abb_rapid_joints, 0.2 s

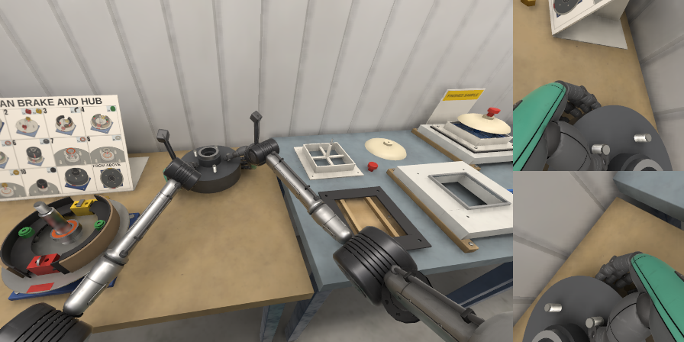R joints 54 6 -33 63 19 -51 112, 745 -16 66, 47 77 -43, 59 -63 -50, 59, tips 5 20 123, 22 91 125, 4 97 125, -12 98 121, -28 86 108. L joints 44 13 -36 84 -11 -74 153, 702 130 67, 84 -33 -42, -11 -88 47, 58, tips 6 -22 123, 21 -92 125, 4 -97 125, -13 -98 120, -28 -89 108. Torso joints 228. Base. Head -8 32. Camera 159 -12 488, 75 -12 -65, -14 -99 2
T_ROB_R: MoveAbsJ [53.9,5.8,-33.0,63.0,18.6,-50.9,111.5], vmax, fine, tool0;
T_ROB_R: g_MoveTo 58.7;
T_ROB_R: Set_thumb [4.7,20.1,122.9];
T_ROB_R: Set_index [21.9,90.7,124.6];
T_ROB_R: Set_middle [4.1,96.9,125.2];
T_ROB_R: Set_ring [-12.2,98.0,120.6];
T_ROB_R: Set_little [-28.3,86.2,108.0];
T_ROB_L: MoveAbsJ [43.8,12.6,-35.8,83.6,-11.1,-73.8,152.7], vmax, fine, tool0;
T_ROB_L: g_MoveTo 57.5;
T_ROB_L: Set_thumb [6.4,-22.0,123.1];
T_ROB_L: Set_index [20.7,-91.6,125.2];
T_ROB_L: Set_middle [3.9,-97.4,124.7];
T_ROB_L: Set_ring [-12.6,-97.9,120.1];
T_ROB_L: Set_little [-28.3,-89.4,108.0];
Set_torso [228.4];
Set_base [0.0,0.0,0.0];
Set_head [-8.3,31.8];

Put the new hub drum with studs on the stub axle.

T_ROB_R: MoveAbsJ [54.2,5.7,-32.8,65.4,23.4,-51.0,110.4], vmax, fine, tool0;
T_ROB_R: g_MoveTo 43.5;
T_ROB_R: Set_thumb [18.2,56.1,110.7];
T_ROB_R: Set_index [20.5,54.5,119.2];
T_ROB_R: Set_middle [4.1,69.0,122.0];
T_ROB_R: Set_ring [-12.4,88.1,121.7];
T_ROB_R: Set_little [-27.5,78.0,109.1];
T_ROB_L: MoveAbsJ [43.5,12.4,-34.9,86.5,-8.9,-71.2,152.6], vmax, fine, tool0;
T_ROB_L: g_MoveTo 42.5;
T_ROB_L: Set_thumb [18.0,-57.1,111.1];
T_ROB_L: Set_index [19.9,-54.8,120.2];
T_ROB_L: Set_middle [4.2,-69.4,122.3];
T_ROB_L: Set_ring [-12.6,-87.9,122.1];
T_ROB_L: Set_little [-27.3,-82.4,109.9];
Set_torso [230.2];
Set_base [0.1,0.1,0.0];
